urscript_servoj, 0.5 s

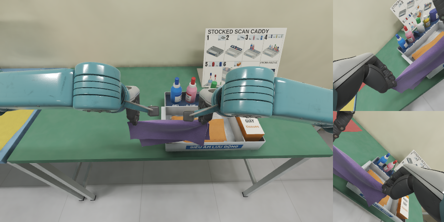R joints 75 35 -70 134 44 -107 84, 413 -108 223, 0 0 -100, 100 0 0, 0, tips 15 41 123, 22 49 125, 4 52 123. L joints 87 34 -82 131 49 -99 91, 423 93 222, 0 0 -100, -100 0 0, 0, tips 16 -28 124, 20 -41 122, 6 -42 123. Torso joints 344. Base. Head 0 49. Camera 134 0 577, 66 0 -75, 0 -100 0
servoj([1.3091, 0.6141, -1.2255, 2.3468, 0.7695, -1.8607, 1.4585]) # right
rq_move(255) # right
set_thumb([0.015, 0.041, 0.123]) # right
set_index([0.022, 0.049, 0.125]) # right
set_middle([0.004, 0.052, 0.123]) # right
servoj([1.5099, 0.5930, -1.4302, 2.2796, 0.8543, -1.7353, 1.5807]) # left
rq_move(255) # left
set_thumb([0.016, -0.028, 0.124]) # left
set_index([0.020, -0.041, 0.122]) # left
set_middle([0.006, -0.042, 0.123]) # left
set_torso([0.344])
set_base([0.000, 0.000, 0.0000])
set_head([-0.0005, 0.8513])

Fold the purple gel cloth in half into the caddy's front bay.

servoj([1.3327, 0.6485, -1.2421, 2.3589, 0.7899, -1.8352, 1.4653]) # right
set_thumb([0.020, 0.070, 0.108]) # right
set_index([0.018, 0.027, 0.113]) # right
set_middle([0.005, 0.045, 0.119]) # right
servoj([1.5132, 0.5613, -1.4300, 2.2645, 0.8561, -1.7485, 1.5914]) # left
set_thumb([0.019, -0.059, 0.111]) # left
set_index([0.018, -0.026, 0.113]) # left
set_middle([0.005, -0.036, 0.119]) # left
set_head([-0.0035, 0.8507])
